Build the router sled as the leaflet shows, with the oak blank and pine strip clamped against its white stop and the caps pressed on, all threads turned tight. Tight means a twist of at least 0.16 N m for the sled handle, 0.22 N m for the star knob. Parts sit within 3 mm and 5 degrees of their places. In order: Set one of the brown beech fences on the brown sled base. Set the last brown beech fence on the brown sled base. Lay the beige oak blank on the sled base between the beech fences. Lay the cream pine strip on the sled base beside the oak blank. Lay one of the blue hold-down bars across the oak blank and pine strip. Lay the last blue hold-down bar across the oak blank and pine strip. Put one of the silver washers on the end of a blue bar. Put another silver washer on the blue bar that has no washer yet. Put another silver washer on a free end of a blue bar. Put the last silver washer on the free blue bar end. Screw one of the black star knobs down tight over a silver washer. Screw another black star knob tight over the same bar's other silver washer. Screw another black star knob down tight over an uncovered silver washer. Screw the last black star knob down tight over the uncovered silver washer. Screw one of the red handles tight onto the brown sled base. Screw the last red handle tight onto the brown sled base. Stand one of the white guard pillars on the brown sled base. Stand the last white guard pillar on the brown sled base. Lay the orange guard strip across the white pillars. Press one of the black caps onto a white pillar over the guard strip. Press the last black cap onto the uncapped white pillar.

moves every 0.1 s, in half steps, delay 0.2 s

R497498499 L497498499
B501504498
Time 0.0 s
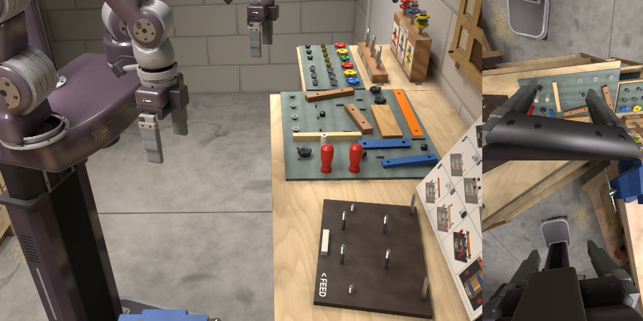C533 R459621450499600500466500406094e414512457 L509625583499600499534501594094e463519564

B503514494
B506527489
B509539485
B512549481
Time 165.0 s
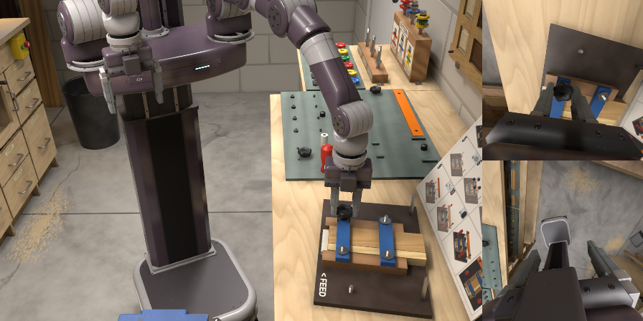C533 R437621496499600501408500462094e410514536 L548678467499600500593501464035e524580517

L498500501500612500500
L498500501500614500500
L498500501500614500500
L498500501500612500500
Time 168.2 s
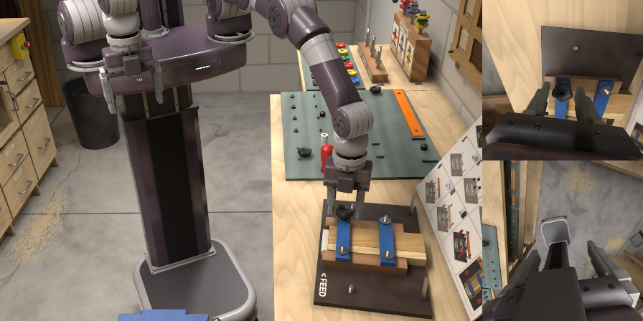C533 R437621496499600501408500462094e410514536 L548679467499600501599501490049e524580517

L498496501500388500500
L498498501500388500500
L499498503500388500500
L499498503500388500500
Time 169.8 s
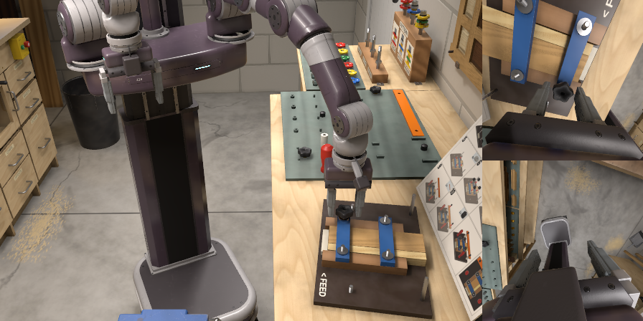C533 R437621496499600501408500462094e410514536 L548678467499600501400499496049e524579516

L498498501500498500460
L499498503500502500463
hold
hold
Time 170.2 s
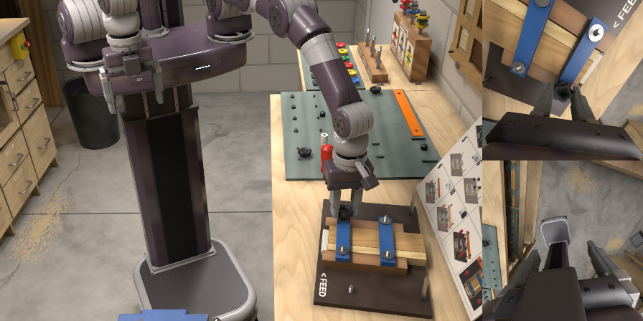C533 R437621496499600501408500462094e410514536 L548679467499600501400499490035e524580516

hold
L499498503500528500500
L499500503500560500500
L499500503500586500500
L499500503500602500500
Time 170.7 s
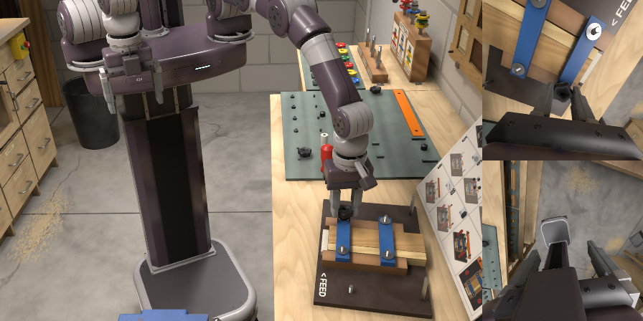C533 R437621496499600501408500462094e410514536 L548679467499600501400499506035e524580516

L499500503500612500500
L499500503500612500500
L499500503500612500500
L499500503500614500500
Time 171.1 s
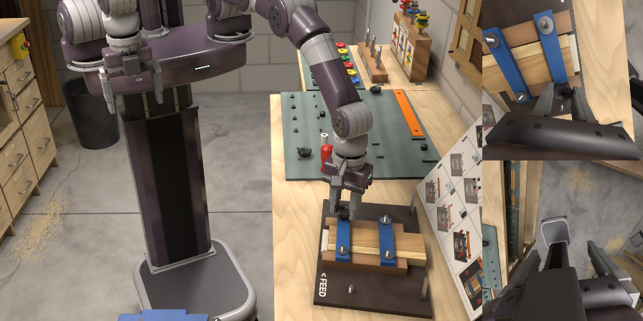C533 R437621496499600501408500462094e410514536 L548679467500600501433499574035e524580516

L499500503500614500500
L500500500500612500500
L500500500501614502500
L500500500501612502500
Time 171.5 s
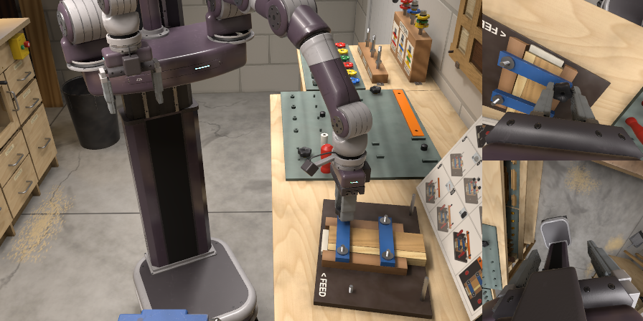C533 R437621496499600501408500462094e410514536 L548679467500600501512499599035e524579516

L500500500501612502500
L500500500500612500500
L500500500500612500500
L500500500500614500500
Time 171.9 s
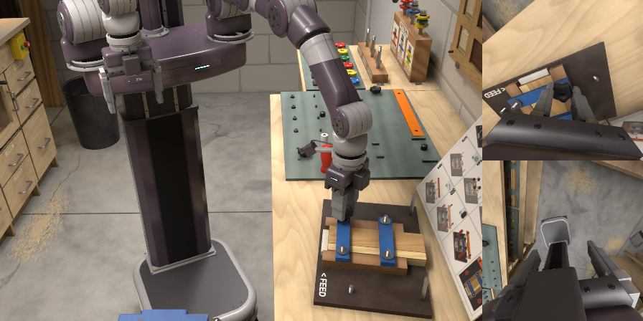C533 R437621496499600501408500462094e410514536 L548679467500600501583500556035e524580517

L500500500502612499500
L498500501502612499500
L498500501502614499500
L498500501502614499500
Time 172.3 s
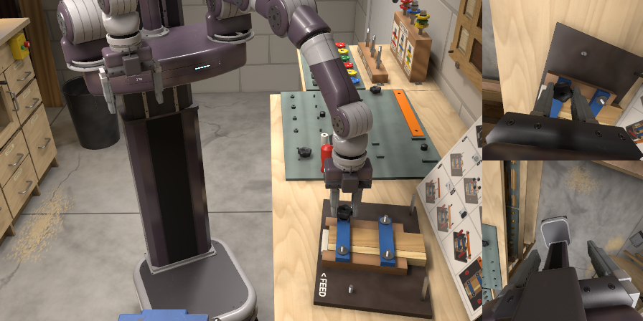C533 R437621496499600501408500462094e410514536 L548679467499600500597501474035e524580517

L498500501502612499500
L498500501500612500500
L498500501500614500500
L498500501500614500500
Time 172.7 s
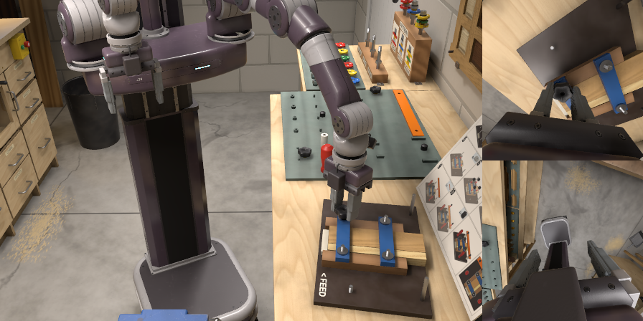C533 R437621496499600501408500462094e410514536 L548679467499600501544501410035e524580517

L498500501500612500500
L498500501500610500500
L498500501500594500500
L498500501500572500500
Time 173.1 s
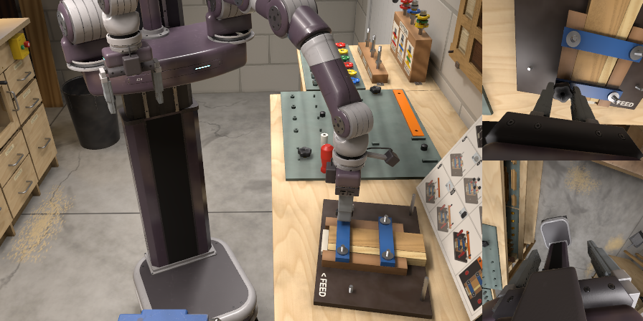C533 R437621496499600501408500462094e410514536 L548679467499600501461500408035e524580517

L498500501500540500500
L498500501500514500500
hold
hold
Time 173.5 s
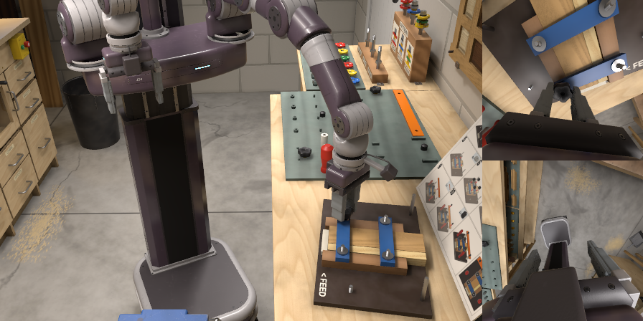C533 R437621496499600501408500462094e410514536 L548679467499600501425500434035e524580517

L498500501500498500514
hold
hold
hold
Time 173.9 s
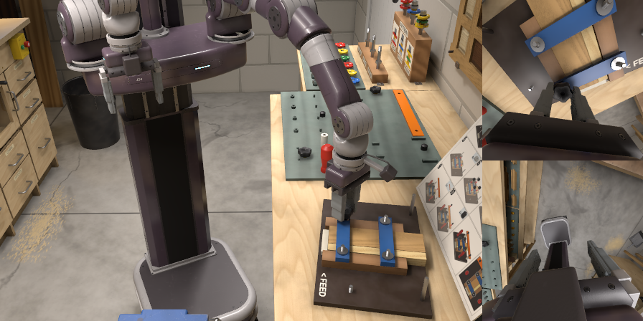C533 R437621496499600501408500462094e410514536 L548679467499600501425500434049e524580517

L499496503500484500500
L499494503500458500500
L499496503499428498500
L498498501499404498500
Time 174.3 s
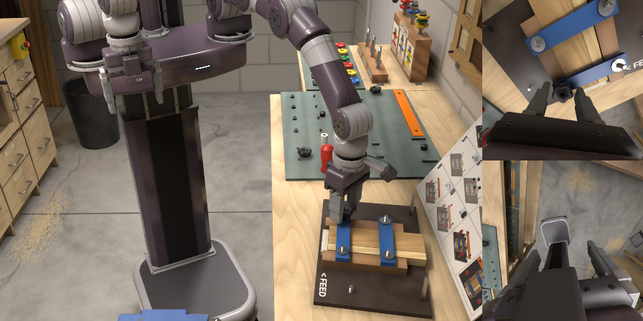C533 R437621496499600501408500462094e410514536 L548679467499600501431500427049e524580517

L498498501500392500500
L498498501500388500500
L499498503500388500500
L499498503500388500500
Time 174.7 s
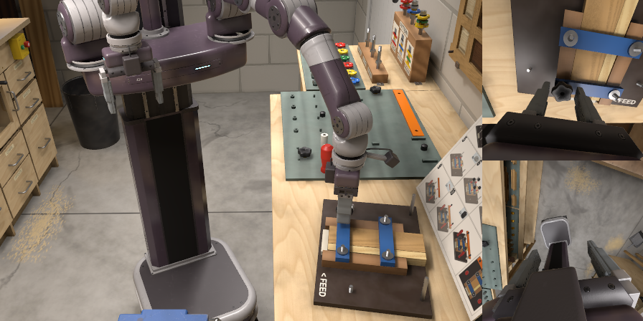C533 R437621496499600501408500462094e410514536 L548679467499600501497501400049e524580517

L499498503500386500500
L498498501500388500500
L498498501500388500500
L499498503500388500500
